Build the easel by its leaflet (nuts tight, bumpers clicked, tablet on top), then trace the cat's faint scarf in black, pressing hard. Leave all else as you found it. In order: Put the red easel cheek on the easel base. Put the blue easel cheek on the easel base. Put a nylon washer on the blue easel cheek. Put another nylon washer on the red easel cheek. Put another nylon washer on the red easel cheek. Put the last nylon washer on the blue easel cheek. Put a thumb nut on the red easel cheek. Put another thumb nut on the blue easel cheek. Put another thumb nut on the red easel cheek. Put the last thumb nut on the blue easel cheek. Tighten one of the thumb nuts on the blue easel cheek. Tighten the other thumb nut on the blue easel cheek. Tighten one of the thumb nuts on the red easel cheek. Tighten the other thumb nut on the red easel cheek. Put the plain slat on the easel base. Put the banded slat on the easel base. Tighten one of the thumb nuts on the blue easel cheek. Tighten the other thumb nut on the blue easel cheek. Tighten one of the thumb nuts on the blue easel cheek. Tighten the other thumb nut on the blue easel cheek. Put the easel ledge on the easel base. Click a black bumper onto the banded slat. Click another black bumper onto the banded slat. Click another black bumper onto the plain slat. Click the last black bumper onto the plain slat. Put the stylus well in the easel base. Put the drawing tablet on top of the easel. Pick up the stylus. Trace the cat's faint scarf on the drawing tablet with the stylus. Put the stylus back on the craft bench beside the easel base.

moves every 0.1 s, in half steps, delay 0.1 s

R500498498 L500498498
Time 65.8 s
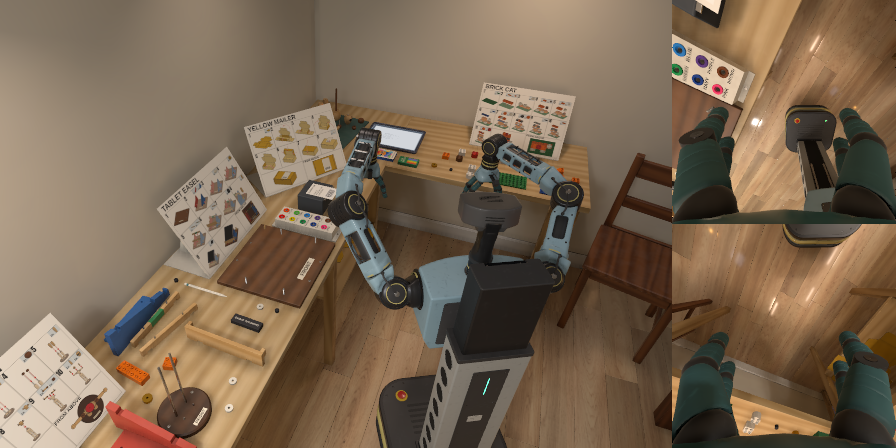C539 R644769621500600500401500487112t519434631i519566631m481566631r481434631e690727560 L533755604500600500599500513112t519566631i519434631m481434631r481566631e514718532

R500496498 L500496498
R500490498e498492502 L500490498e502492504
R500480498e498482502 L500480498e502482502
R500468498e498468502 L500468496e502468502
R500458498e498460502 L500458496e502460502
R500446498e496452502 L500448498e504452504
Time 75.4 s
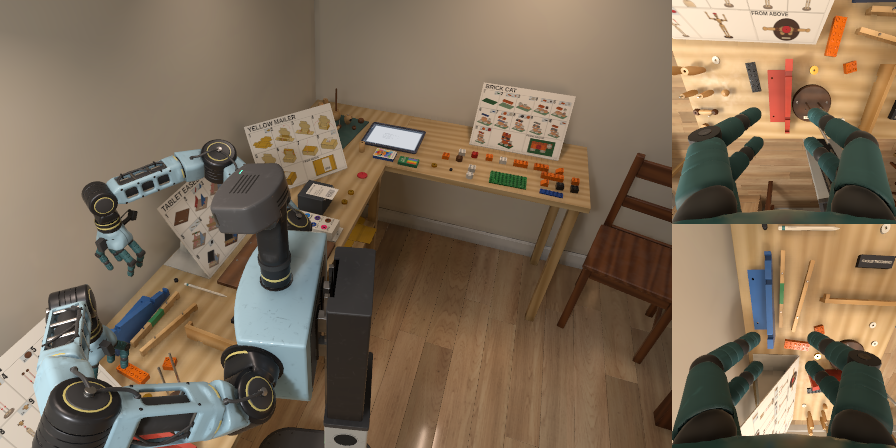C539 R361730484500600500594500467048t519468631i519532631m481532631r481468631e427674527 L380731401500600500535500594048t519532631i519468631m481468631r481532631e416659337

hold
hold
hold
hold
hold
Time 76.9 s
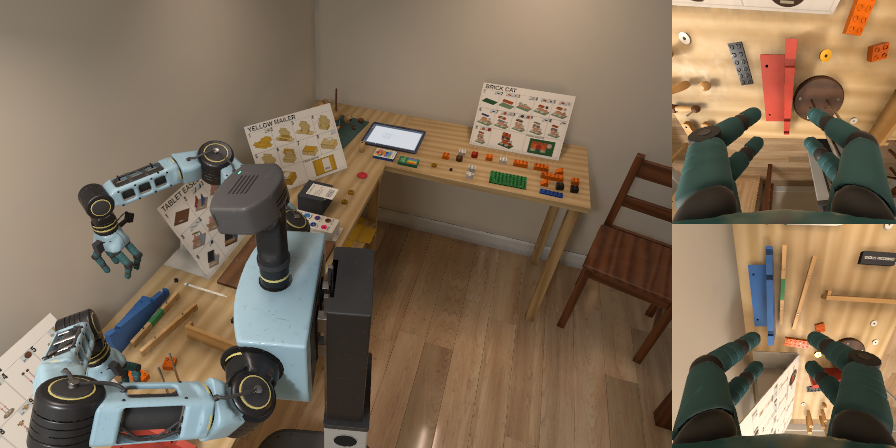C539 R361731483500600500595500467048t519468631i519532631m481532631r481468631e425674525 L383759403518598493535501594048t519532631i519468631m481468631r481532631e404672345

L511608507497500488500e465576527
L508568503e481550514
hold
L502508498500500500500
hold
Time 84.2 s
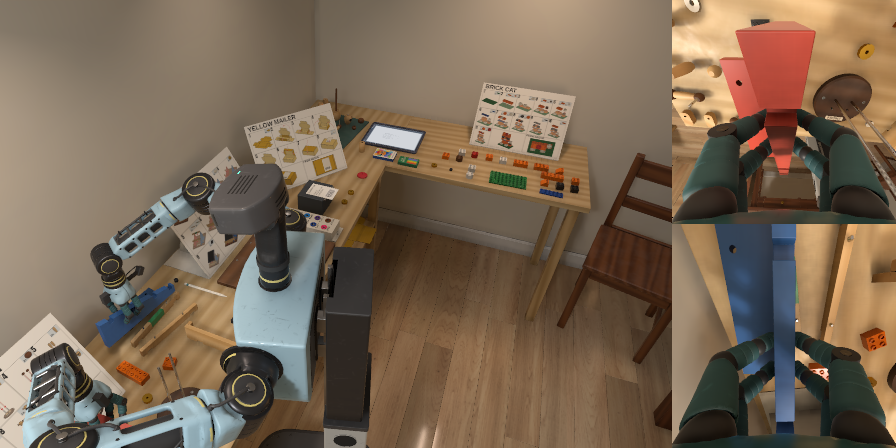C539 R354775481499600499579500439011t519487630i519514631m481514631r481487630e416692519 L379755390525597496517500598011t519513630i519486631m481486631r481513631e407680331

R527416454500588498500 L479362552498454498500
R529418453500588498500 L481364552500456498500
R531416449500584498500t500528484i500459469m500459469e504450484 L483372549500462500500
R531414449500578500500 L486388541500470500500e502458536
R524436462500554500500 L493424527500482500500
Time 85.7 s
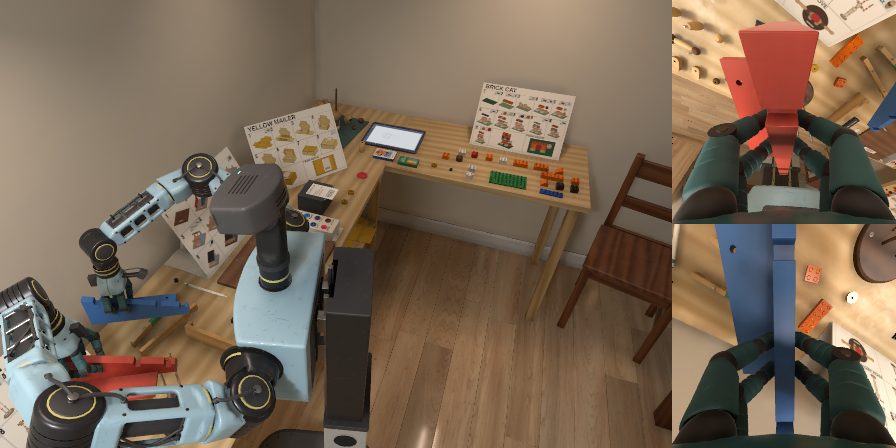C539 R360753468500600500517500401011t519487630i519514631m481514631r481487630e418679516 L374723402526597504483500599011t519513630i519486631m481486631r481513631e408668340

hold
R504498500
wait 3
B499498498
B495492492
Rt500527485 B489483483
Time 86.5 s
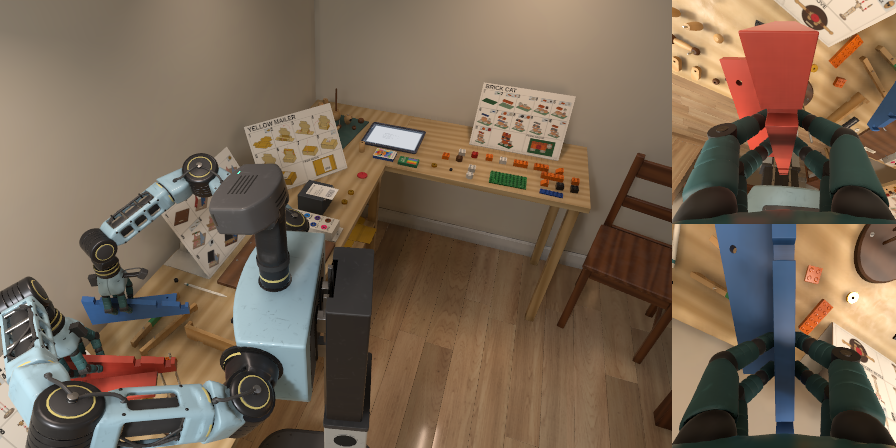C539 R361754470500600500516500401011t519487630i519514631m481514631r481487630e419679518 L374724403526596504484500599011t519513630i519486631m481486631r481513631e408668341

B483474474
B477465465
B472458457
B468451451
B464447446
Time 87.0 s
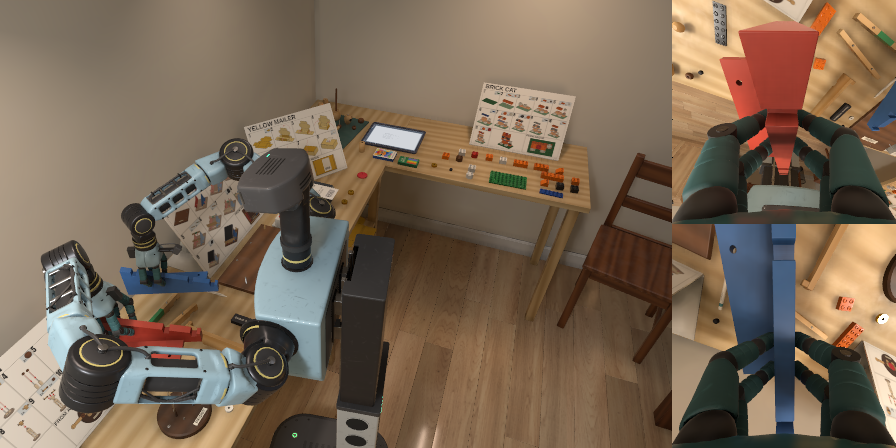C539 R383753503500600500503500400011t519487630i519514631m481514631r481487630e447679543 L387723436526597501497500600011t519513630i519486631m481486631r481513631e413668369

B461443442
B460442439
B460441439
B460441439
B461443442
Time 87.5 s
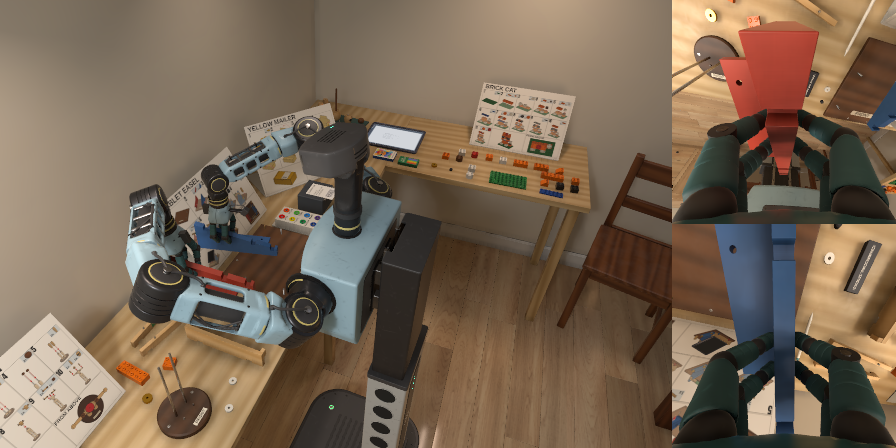C539 R422753546499600500484500401011t519487630i519514631m481514631r481487630e486679569 L413723478526597496516500599011t519513630i519486631m481486631r481513631e423668403

B464447446
B468452451
B472458457
B477466465
B483474474
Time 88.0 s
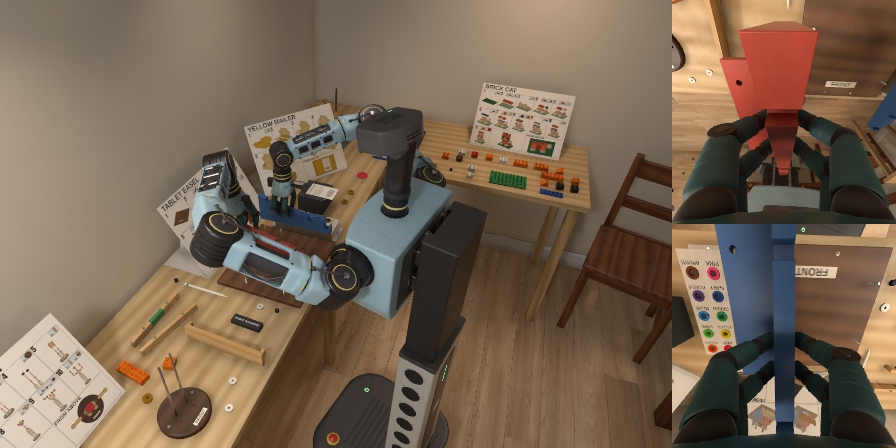C539 R468753580499600500466499406011t519487630i519514631m481514631r481487630e540679592 L447723515524597491534500594011t519513630i519486631m481486631r481513631e445668443

B489483483
B495492492
hold
hold
hold
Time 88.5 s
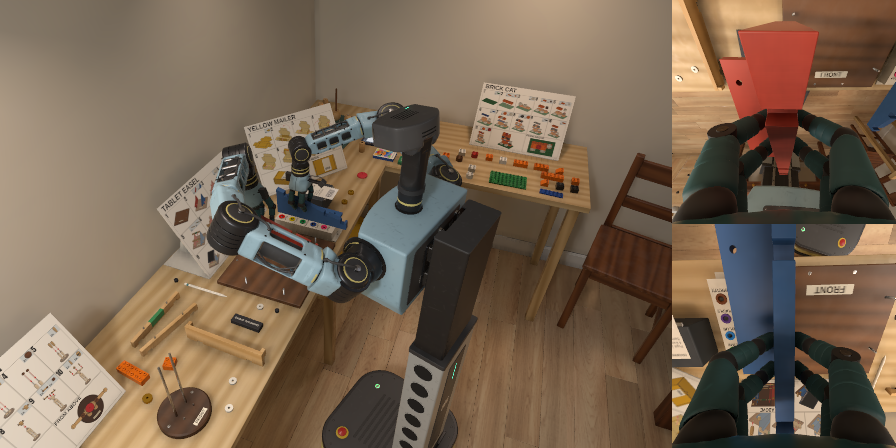C539 R475754584500600500463500407011t519487630i519514631m481514631r481487630e549679595 L452724520524596490537500593011t519513630i519486631m481486631r481513631e449668449

L506496499
Lt500475487
hold
hold
hold
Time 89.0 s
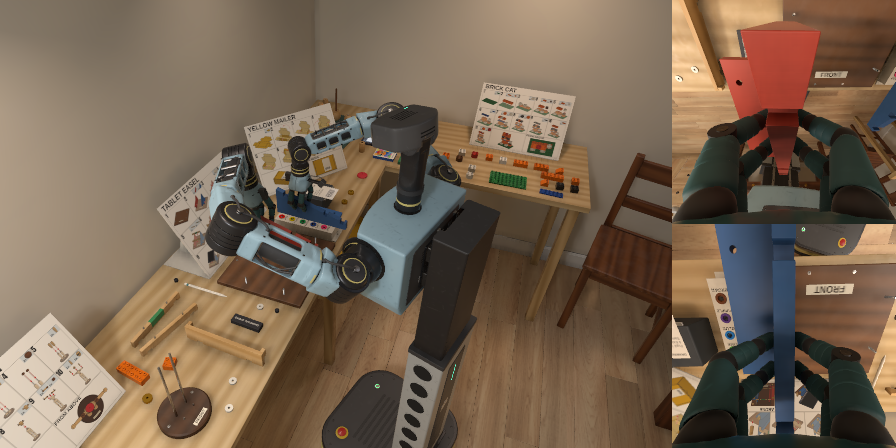C539 R475753584499600500463500407011t519487630i519514631m481514631r481487630e549679595 L453723520524597490537500593011t519513630i519486631m481486631r481513631e449668449

hold
Rt500526486i500459468r500540470
hold
hold
L497522512
L492548525
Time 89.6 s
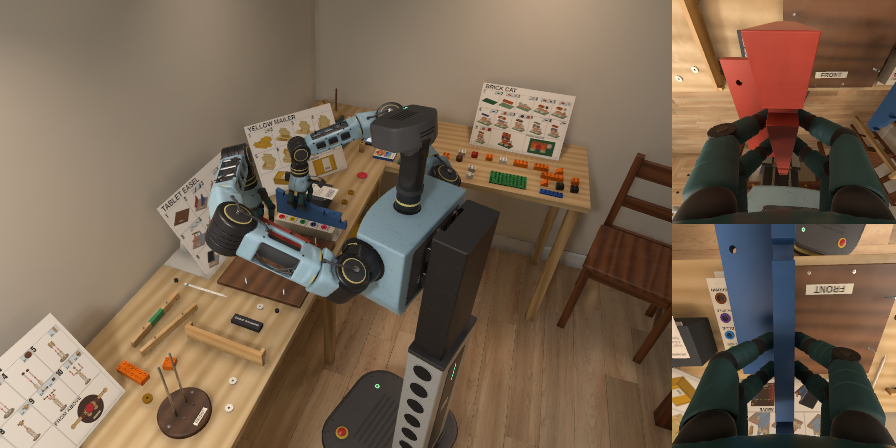C539 R475753584500600500463500407011t519487630i519514631m481514631r481487630e549679595 L452723520524597490537500593011t519513630i519486631m481486631r481513631e449668449

L488580543
L483600553498498500500
L482614561
L480620562e504562583
L482622563500498500500e510570585
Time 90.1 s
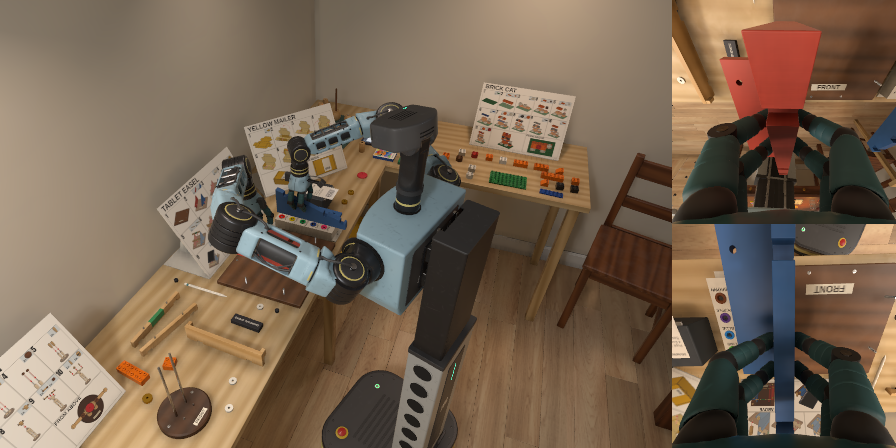C539 R475753584500600500463500407011t519487630i519514631m481514631r481487630e549679595 L449742530525596489537501593011t519513630i519486631m481486631r481513631e447678463

L482622563e518576588
L482618557500498502500e524580585
L485612549
L489600533
L494582520
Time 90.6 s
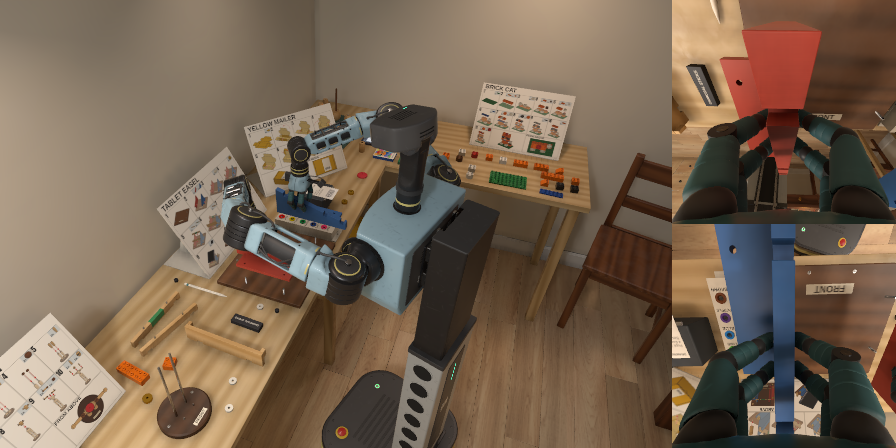C539 R475754584500600500463500407011t519487630i519514631m481514631r481487630e549679595 L445768543525596488536502593011t519513630i519486631m481486631r481513631e452694479

L499552508
L500524500
hold
hold
L502498498
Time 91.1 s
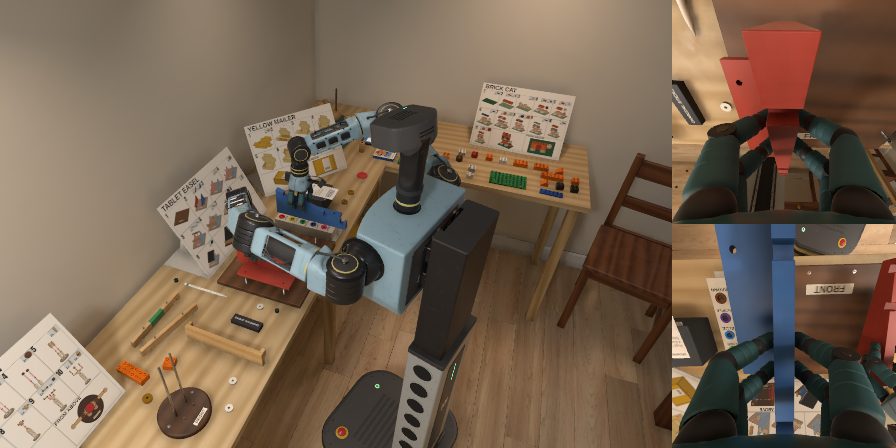C539 R475753584500600500463500407011t519487630i519514631m481514631r481487630e549679595 L444777544525596488536502593011t519513630i519486631m481486631r481513631e453699481

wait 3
L502496496m500543466r500459469
hold
L500498496
L500504496
L498508496500498498500
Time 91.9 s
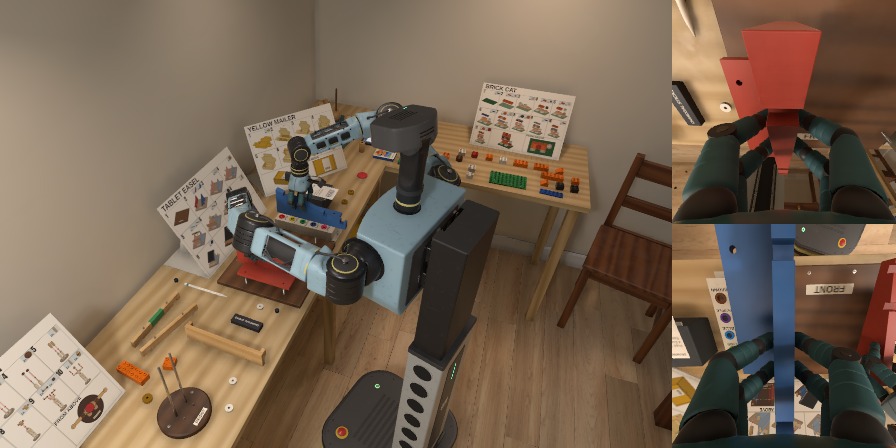C539 R475753584500600500463500407011t519487630i519514631m481514631r481487630e549679595 L444777545524596489536502593011t519513630i519486631m481486631r481513631e453699481

L498510496
L498510496
Rt500526487m500459468r500540469 L500508496
L500506498
L500502498
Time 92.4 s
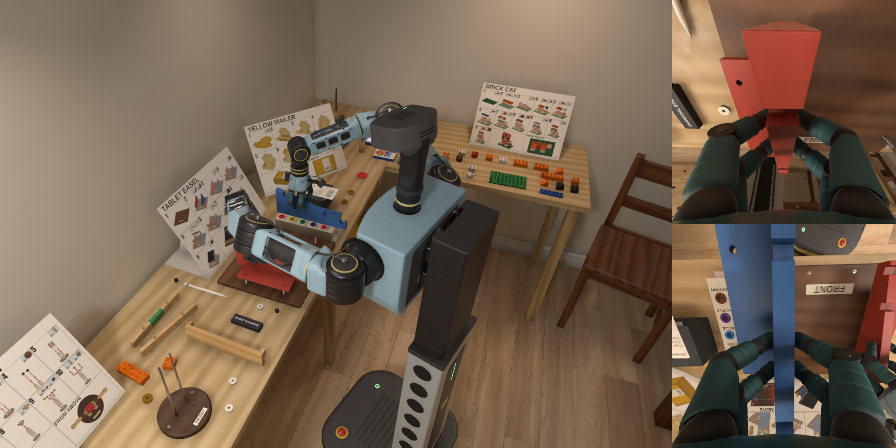C539 R475753584500600500463500407011t519486630i519514630m481514630r481487630e549679595 L443780544525596489535502594011t519513630i519486631m481486631r481513631e454701482

hold
L502498496
L505500494
hold
hold
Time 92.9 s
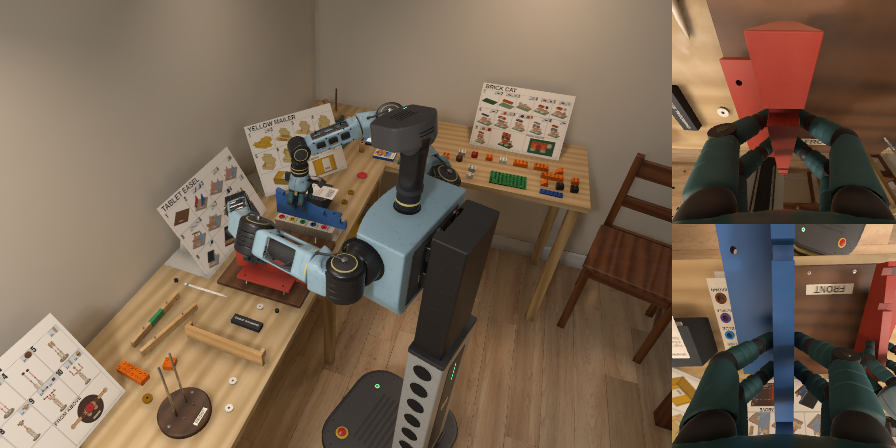C539 R475753584500600500463500407011t519486630i519514630m481514630r481487630e549679595 L443781544525596489535502594011t519513630i519486631m481486631r481513631e454702482

hold
L500500496
L500504496
L500508496
L502510496
L502510496
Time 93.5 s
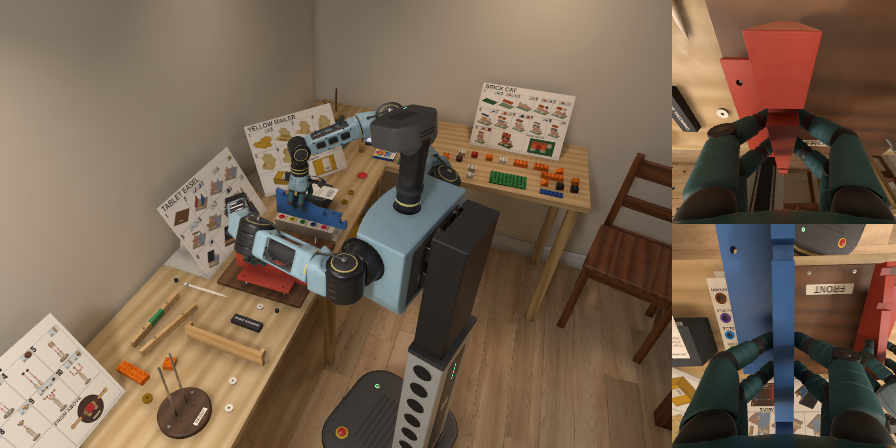C539 R475753584500600500463500407011t519486630i519514630m481514630r481487630e549679595 L443782544525596489535502594011t519513630i519486631m481486631r481513631e454703482

L502510496
L502510496
L502512496
L502512496
L502512498
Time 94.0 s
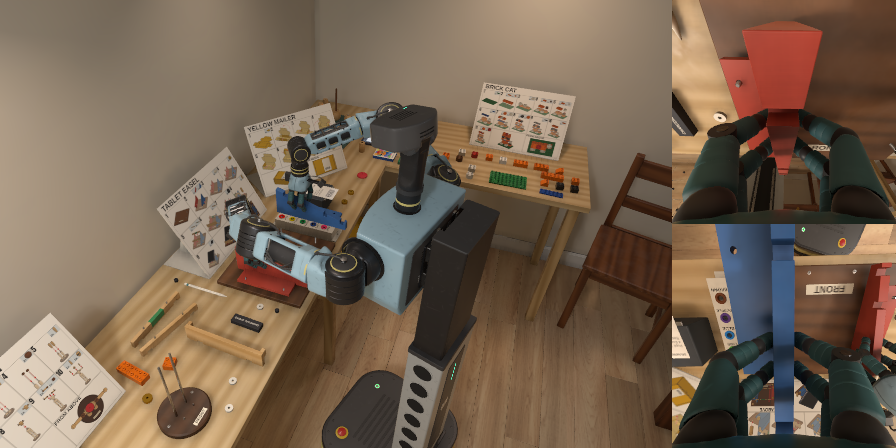C539 R475753584500600500463500407011t519486630i519514630m481514630r481487630e549679595 L443785544525596489535502594011t519513630i519486631m481486631r481513631e455705483

L502510498
L502508498
hold
L502500496t500476488
hold
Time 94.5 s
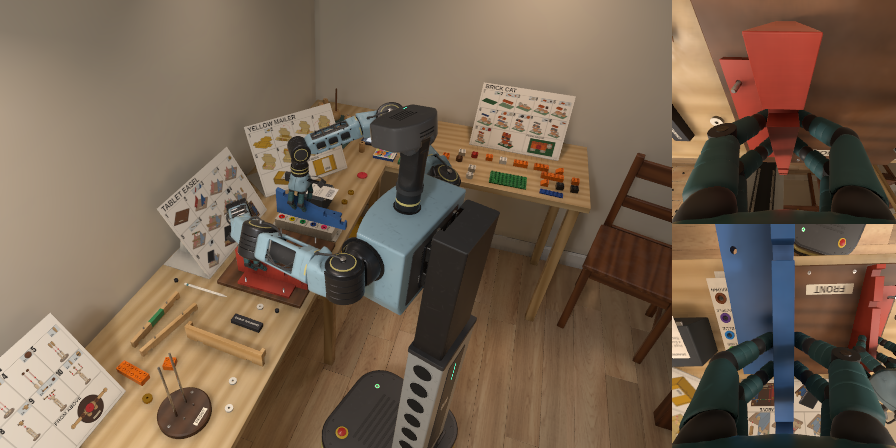C539 R475753584500600500463500407011t519486630i519514630m481514630r481487630e549679595 L443787544525596489535502594011t519513630i519486631m481486631r481513631e455706483

hold
L501498492
L499498488
hold
hold
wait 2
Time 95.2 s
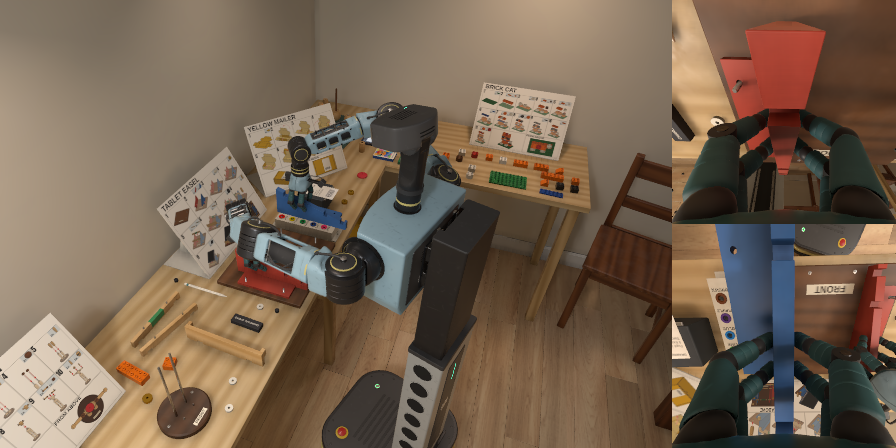C539 R475754584499600500463500407011t519486630i519514630m481514630r481487630e549679595 L443787544525596489535501594011t519514630i519487630m481486631r481513631e454706482

L501496494500500500500
hold
hold
hold
L502496496
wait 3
L501498494t500482492i500532481m500533479r500468481
Lt500495498i500510496m500511496r500490496
Lt500501500i500499500m500499500r500501500
Lt500503500i500497500m500496500r500503500
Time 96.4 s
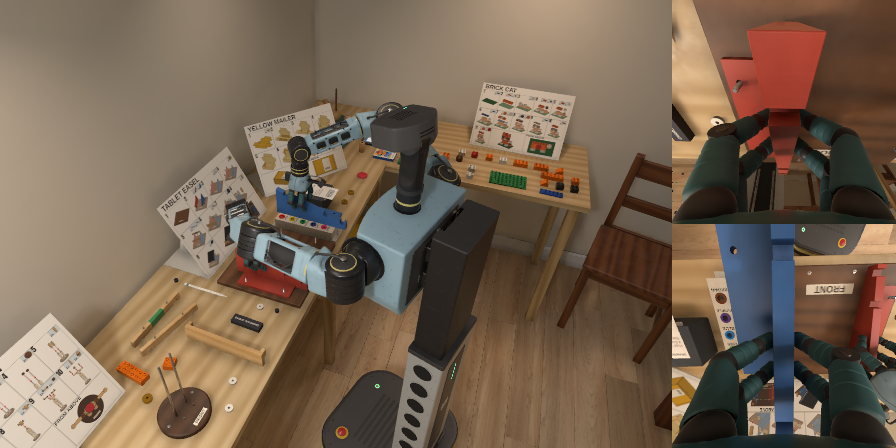C539 R475753584499600500463500407011t519486630i519514630m481514630r481487630e549679595 L443787544525596489535501594013t519515631i519486631m481486631r481515631e454706482

L502498496t500504500i500494500m500494500r500505500
Lt500506500i500493500m500493500r500506500
Lt500506500m500495500r500506499
Lt500503500i500497500r500503500
hold
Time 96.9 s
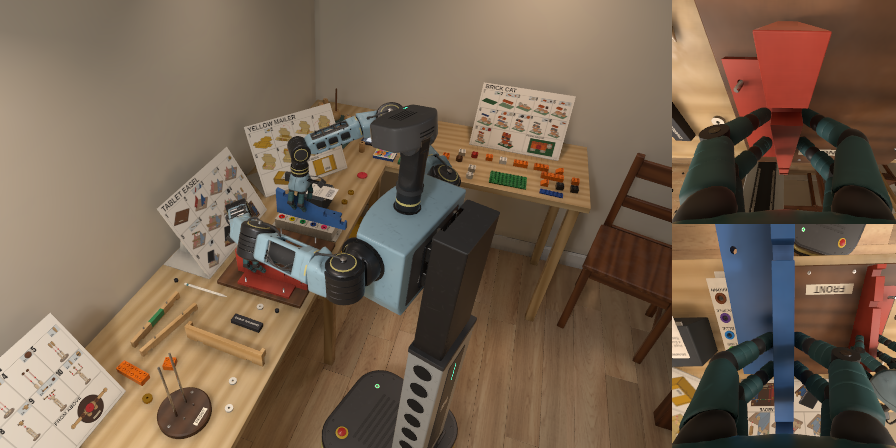C539 R475753584500600500463500407011t519486630i519514630m481514630r481487630e549679595 L443787544525596489535501594029t519523631i519478631m481478631r481523631e455706482

Lt500499500
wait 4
L502498496
hold
hold
R476520498t500525488i500459468 L501472494498500500500
R450546497500498500500 L501444492
R424578499 L501410492
R414596498500496500500 L499390492
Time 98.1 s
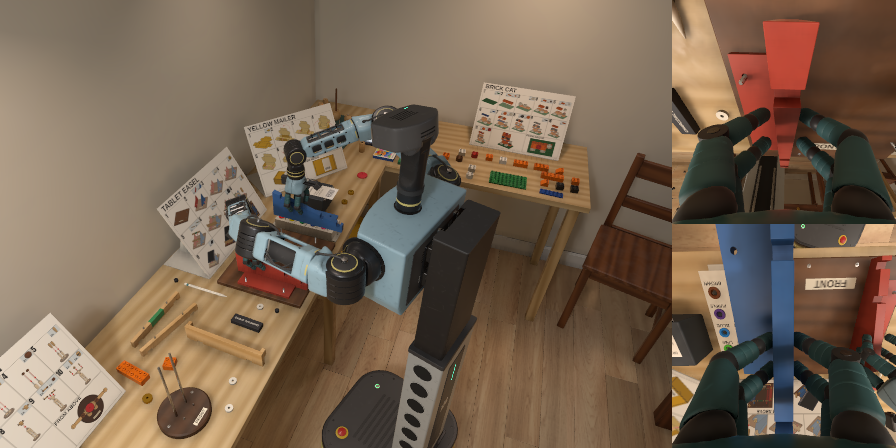C539 R470758584500600500463500407011t519486631i519513630m481513630r481486631e546681593 L443782543525596489535502594028t519522631i519478631m481478631r481523631e454704482

R428600497e421578448 L501376486e485430470
R452590495e442568456 L503372472e483426464
R478560498e468542473 L508396440e474430435
R494528497 L508432414e470444415
L509486412e472476419
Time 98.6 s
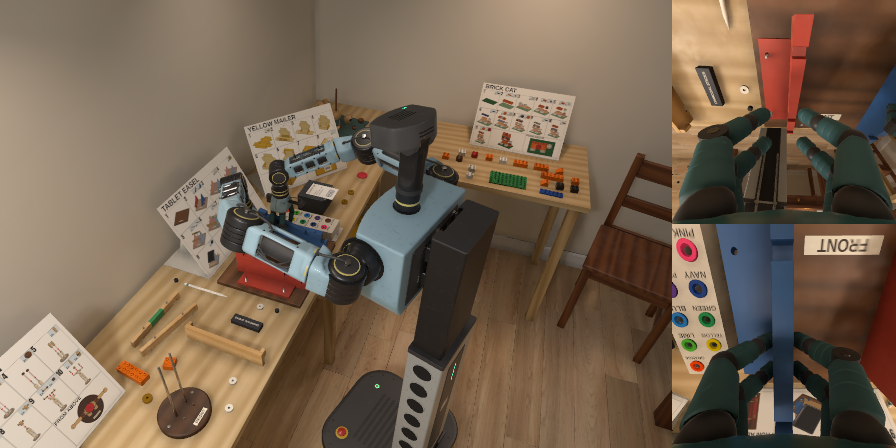C539 R458777584500600499465499406011t519486631i519513630m481513630r481486631e531696584 L443757536525596489535502594028t519522631i519478631m481478631r481523631e447686469

L505524430e479504444
L504534458e489514473
hold
hold
hold
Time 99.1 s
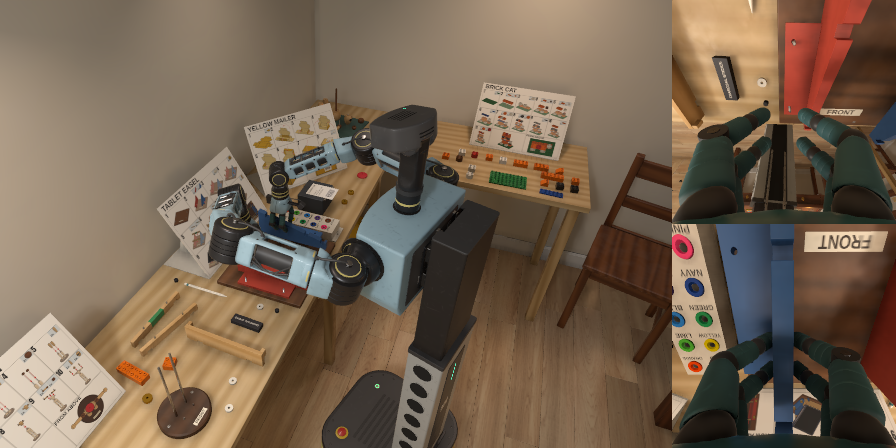C539 R458777584500600500465500406011t519486631i519513630m481513630r481486631e531696584 L444761527525596489535502594028t519522631i519478631m481478631r481523631e445686461

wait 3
R502498498
hold
L502500500
hold
hold
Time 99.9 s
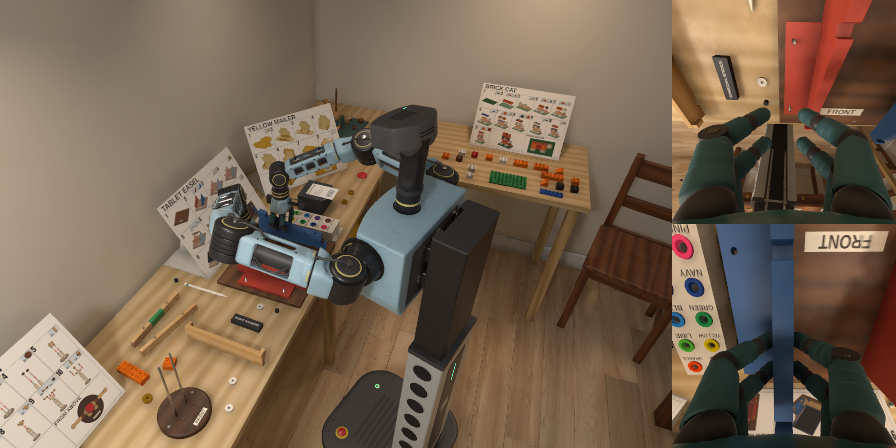C539 R458777584500600500465500406011t519486631i519513630m481513630r481486631e531696584 L444761527526596488535502594028t519522631i519478631m481478631r481523631e445686461

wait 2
R502500498
R502506498502500498500
R502510496502500496500
R502510496
R502510498
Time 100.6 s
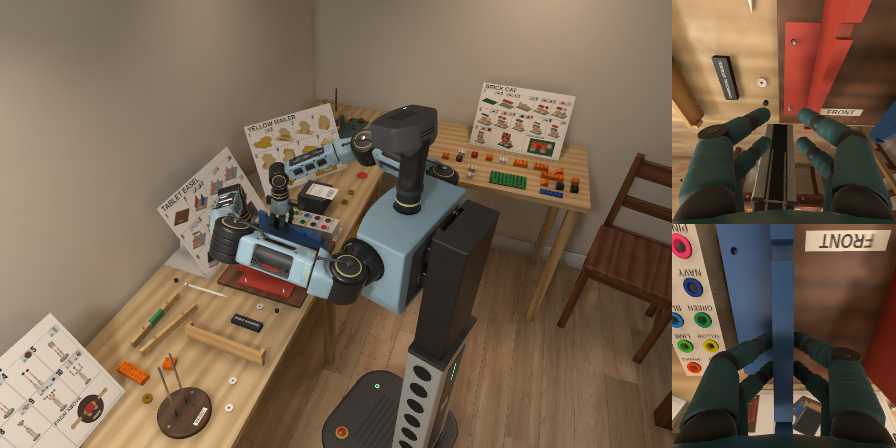C539 R458779584501600501465501406011t519486631i519513630m481513630r481486631e530697583 L444761527526596488535502594028t519522631i519478631m481478631r481523631e445686461

hold
R502504500
R502500498
hold
R504498496
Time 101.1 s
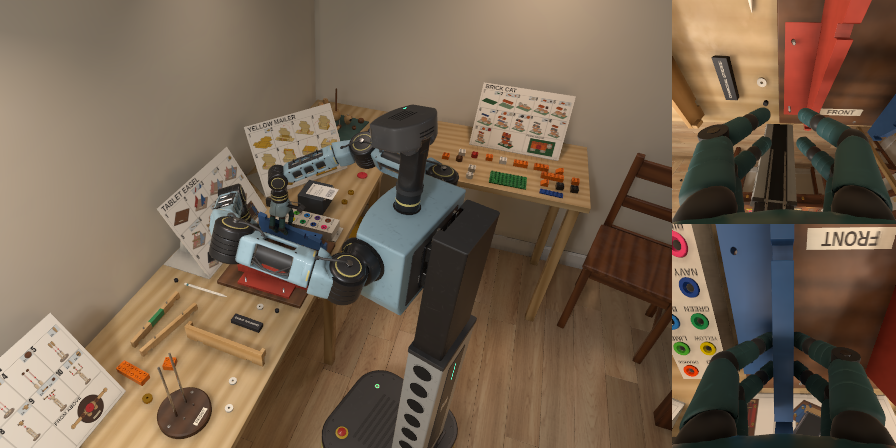C539 R458780584501600501465501406011t519486631i519513630m481513630r481486631e529698583 L444761527526596488535502594028t519522631i519478631m481478631r481523631e445686461

R506498497
hold
R504498498
R502502500
R502504500
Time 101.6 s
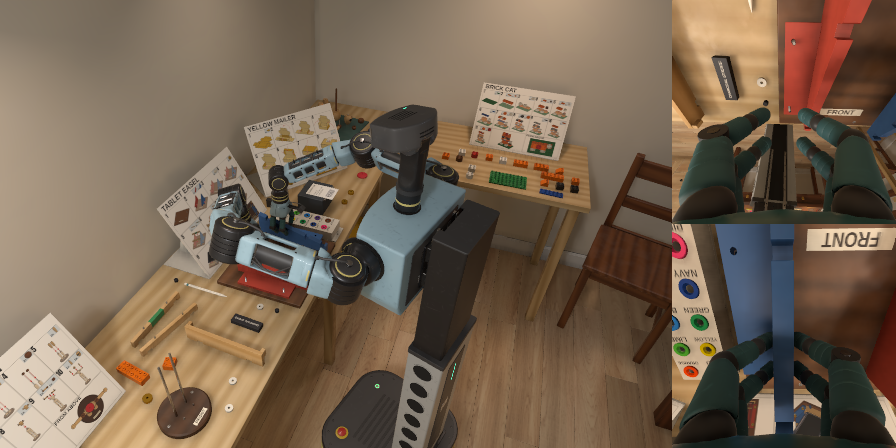C539 R458780584501600501465501406011t519486631i519513630m481513630r481486631e530698583 L444761527526596488535502594028t519522631i519478631m481478631r481523631e445686461

R502508500
R502510498
R504512498
R504512498
R504510498
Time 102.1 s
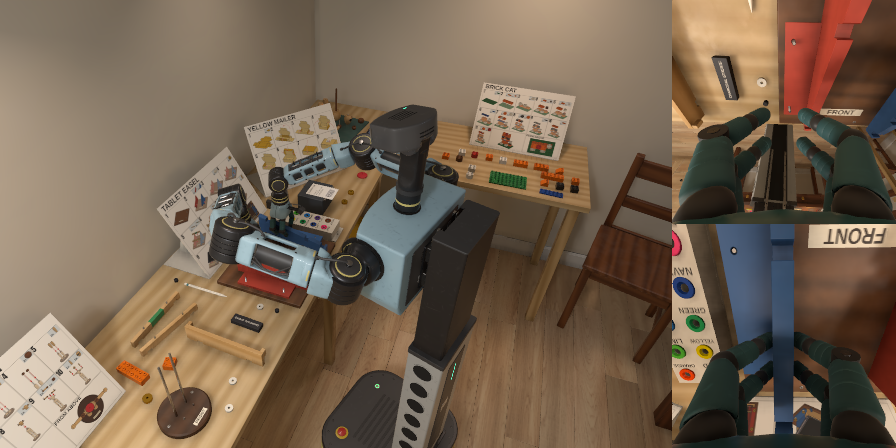C539 R458783584501600501465501406011t519486631i519513630m481513630r481486631e529700583 L444761527526596488535502594028t519522631i519478631m481478631r481523631e445686461

R502510498
R502510498
R502512498t500526487r500541468
R502510498
R504508498
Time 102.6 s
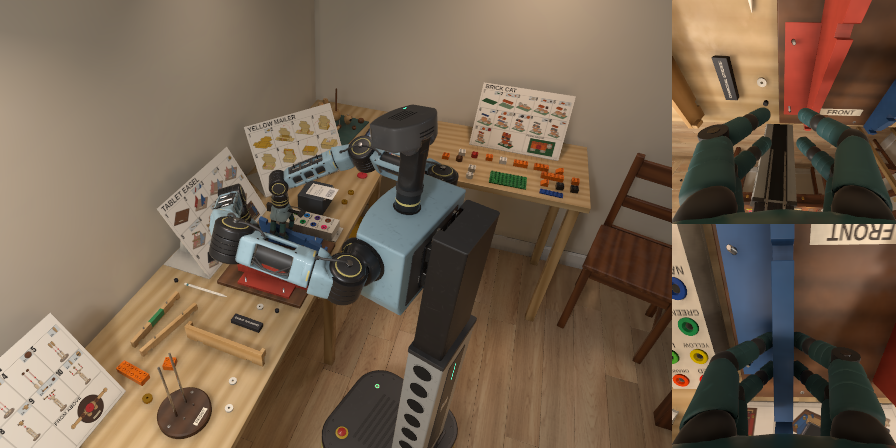C539 R458786584501600501465501406011t519486631i519513630m481513630r481486631e529702582 L444761527526596488535502594028t519522631i519478631m481478631r481523631e445686461

R502504498
hold
hold
hold
R500498496
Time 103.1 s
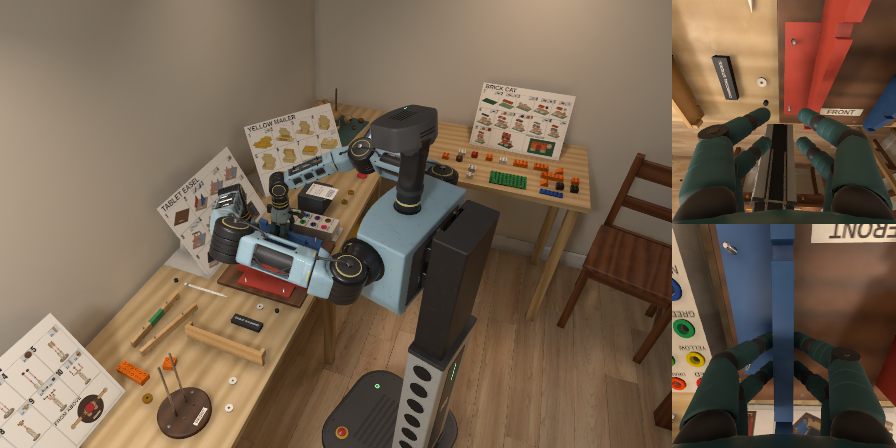C539 R458787584501600501465501406011t519486631i519513630m481513630r481486631e529703582 L444761527526596488535502594028t519522631i519478631m481478631r481523631e445686461

R501498492
hold
R501498492
R501498492
hold
hold
R502496496500500500500
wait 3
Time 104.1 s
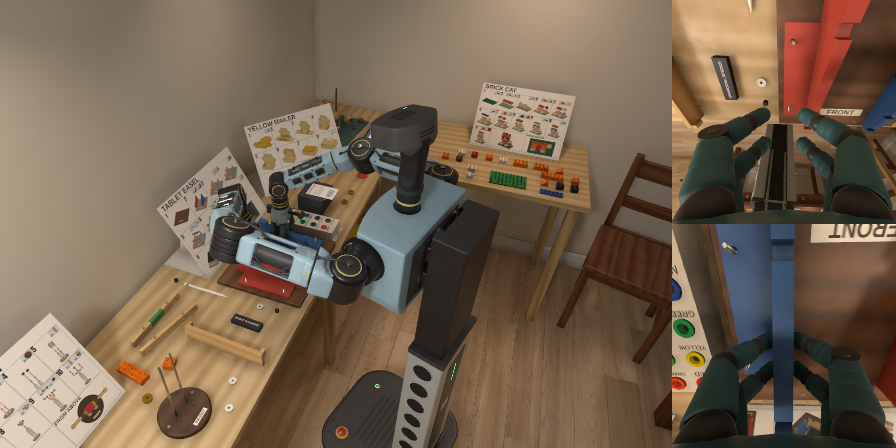C539 R458787584502600501465502407011t519486631i519513630m481513630r481486631e529702582 L444761527526596488535502594028t519522631i519478631m481478631r481523631e445686461

R502496498
L502498498
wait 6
R502498498t500521490i500465476m500466477r500535476
Rt500508497i500485493m500485493r500515493
Rt500499500i500501500m500501500r500499500
Rt500497500i500503500m500503500r500497500
Rt500496500i500505500m500505500r500496500
Rt500494500i500506500m500507500r500494500
